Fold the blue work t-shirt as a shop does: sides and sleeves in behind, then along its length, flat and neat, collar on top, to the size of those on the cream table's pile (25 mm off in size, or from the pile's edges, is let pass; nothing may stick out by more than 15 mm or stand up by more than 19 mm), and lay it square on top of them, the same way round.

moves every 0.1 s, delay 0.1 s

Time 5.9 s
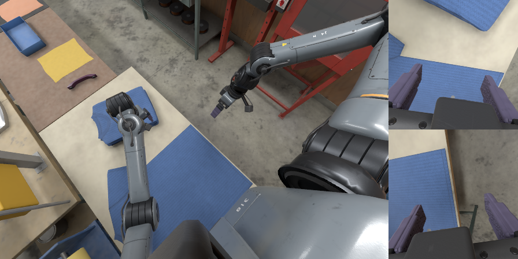C572 R531664328468594488565531569094e616558328 L441667308500600500572500570094e462631223 E456572

R484501504503504513500e524536480
R487502513506506512500e523539476
R492502523508508510500e520539474
R497503532511509507500e517539473
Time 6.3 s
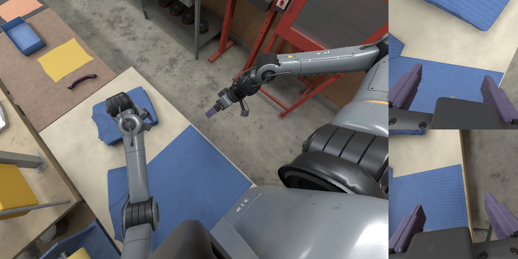C572 R524665329449586495562541567094e626573319 L441667308500600500572500570094e462631223 E456572

R502506540514511504500e513541472
R508509544515513501500e508545470
R513511544514514499500e503545470
R516514541513514496500e497546471
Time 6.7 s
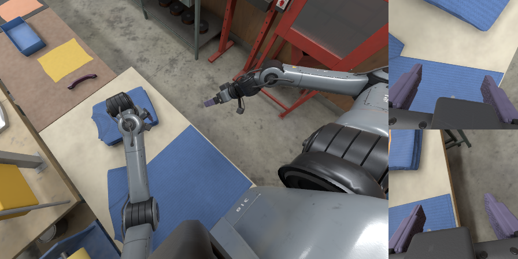C572 R525667346445581520570532563094e631592307 L441667308500600500572500570094e462631223 E456572

R517518536511513493500e490548472
R516521528508512492500e483548473
R514525520505512491500e478547474
R510527511502510490500e473545475
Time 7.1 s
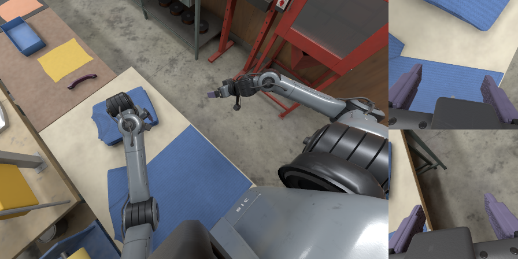C572 R532675362458580542584517552094e627612295 L441667308500600500572500570094e462631223 E456572

R504528503499508489500e468542476
R499528496497506489500e464538478
R493528489495504490500e462535479
R487527483493502490500e459532480
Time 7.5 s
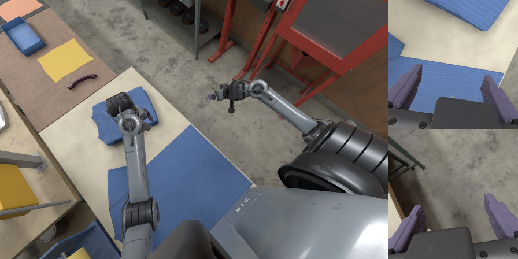C572 R534687364476586546591503542094e613631284 L441667308500600500572500570094e462631223 E456572

R481525479492500491500e457527482
R476521476491498492500e456522483
R474518473491496492500e456518485
R471515472490494493500e457515486
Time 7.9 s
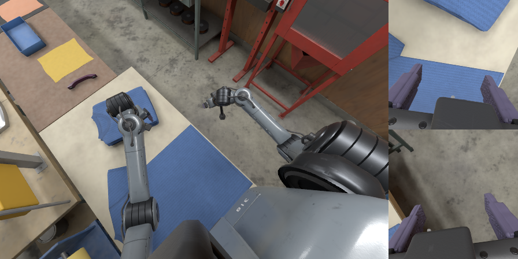C572 R526698355488593535591496542094e594643276 L441667308500600500572500570094e462631223 E456572

R469511471490493494500e457512487
R467506471491493495500e459508488
R468503472491492495500e461505489
R470501474491492496500
